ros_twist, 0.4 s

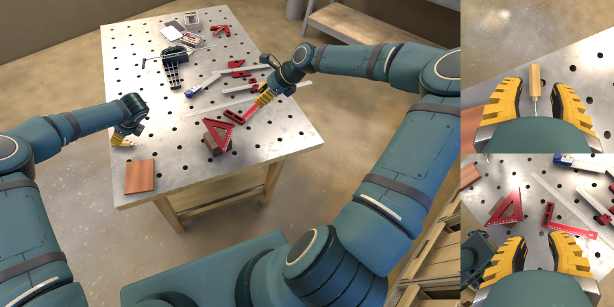R 599 -320 186, 32 47 -82, 82 -57 -1, 36. L 689 178 79, 32 48 -82, 84 -54 1, 46. Camera 76 -23 731, 52 -18 -84, -33 -94 0

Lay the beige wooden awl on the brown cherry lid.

right_twist: {linear: {x: 0.000, y: 0.000, z: 0.000}, angular: {x: 0.00, y: 0.00, z: 0.00}}
right_gripper: {position: 0.035}
left_twist: {linear: {x: 0.018, y: 0.039, z: -0.056}, angular: {x: -0.01, y: 0.02, z: 0.38}}
left_gripper: {position: 0.045}
